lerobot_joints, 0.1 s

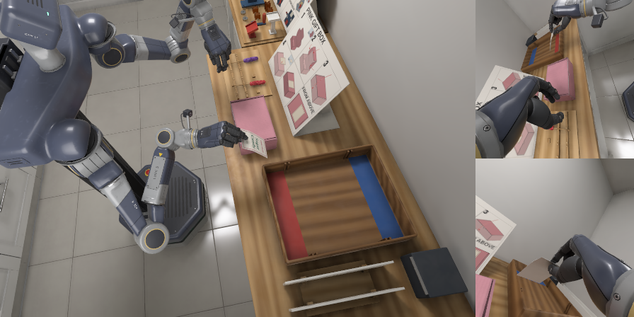R joints 54 46 -98 128 -44 -78 71, 511 -157 1058, 85 -16 -50, 49 -9 87, 0, tips 15 39 123, 17 51 124, 6 45 64, -10 42 57, -22 41 52. L joints 32 62 -27 100 73 -116 -19, 455 175 1055, 0 0 -100, -48 88 0, 28, tips 15 -25 125, 24 -68 125, 7 -68 126, -10 -40 66, -22 -39 59. Torso joints 534. Base. Camera 481 -617 1798, 1 47 -88, 99 -12 -5
{"right_j1.pos": 54.4, "right_j2.pos": 46.0, "right_j3.pos": -98.5, "right_j4.pos": 127.6, "right_j5.pos": -44.2, "right_j6.pos": -77.7, "right_j7.pos": 71.4, "right_grip.pos": 0, "right_thumb_x.pos": 15.2, "right_thumb_y.pos": 39.1, "right_thumb_z.pos": 123.3, "right_index_x.pos": 16.8, "right_index_y.pos": 50.9, "right_index_z.pos": 124.5, "right_middle_x.pos": 6.5, "right_middle_y.pos": 44.7, "right_middle_z.pos": 64.4, "right_ring_x.pos": -9.8, "right_ring_y.pos": 42.3, "right_ring_z.pos": 57.2, "right_little_x.pos": -21.8, "right_little_y.pos": 41.3, "right_little_z.pos": 52.2, "left_j1.pos": 32.4, "left_j2.pos": 62.4, "left_j3.pos": -26.6, "left_j4.pos": 99.7, "left_j5.pos": 72.5, "left_j6.pos": -115.7, "left_j7.pos": -18.8, "left_grip.pos": 29, "left_thumb_x.pos": 14.9, "left_thumb_y.pos": -25.5, "left_thumb_z.pos": 124.7, "left_index_x.pos": 23.7, "left_index_y.pos": -68.4, "left_index_z.pos": 125.3, "left_middle_x.pos": 6.7, "left_middle_y.pos": -68.3, "left_middle_z.pos": 125.6, "left_ring_x.pos": -9.8, "left_ring_y.pos": -40.0, "left_ring_z.pos": 65.7, "left_little_x.pos": -21.6, "left_little_y.pos": -39.1, "left_little_z.pos": 59.2, "t1.pos": 533.6, "forward.pos": 0.0, "left.pos": 0.0, "turn_left.pos": 0.0}

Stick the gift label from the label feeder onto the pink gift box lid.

{"right_j1.pos": 54.2, "right_j2.pos": 46.0, "right_j3.pos": -98.4, "right_j4.pos": 127.6, "right_j5.pos": -44.2, "right_j6.pos": -77.9, "right_j7.pos": 71.3, "right_grip.pos": 0, "right_thumb_x.pos": 16.1, "right_thumb_y.pos": 43.0, "right_thumb_z.pos": 121.6, "right_index_x.pos": 18.0, "right_index_y.pos": 47.0, "right_index_z.pos": 122.5, "right_middle_x.pos": 6.5, "right_middle_y.pos": 44.8, "right_middle_z.pos": 65.1, "right_ring_x.pos": -10.6, "right_ring_y.pos": 41.9, "right_ring_z.pos": 57.5, "right_little_x.pos": -21.2, "right_little_y.pos": 40.5, "right_little_z.pos": 53.0, "left_j1.pos": 32.5, "left_j2.pos": 62.4, "left_j3.pos": -26.6, "left_j4.pos": 99.8, "left_j5.pos": 72.6, "left_j6.pos": -115.8, "left_j7.pos": -18.9, "left_grip.pos": 29, "left_thumb_x.pos": 15.3, "left_thumb_y.pos": -24.7, "left_thumb_z.pos": 124.0, "left_index_x.pos": 23.7, "left_index_y.pos": -69.0, "left_index_z.pos": 125.4, "left_middle_x.pos": 6.8, "left_middle_y.pos": -68.4, "left_middle_z.pos": 125.6, "left_ring_x.pos": -9.9, "left_ring_y.pos": -40.0, "left_ring_z.pos": 65.8, "left_little_x.pos": -21.3, "left_little_y.pos": -39.1, "left_little_z.pos": 59.3, "t1.pos": 533.6, "forward.pos": -0.1, "left.pos": -0.7, "turn_left.pos": 0.0}
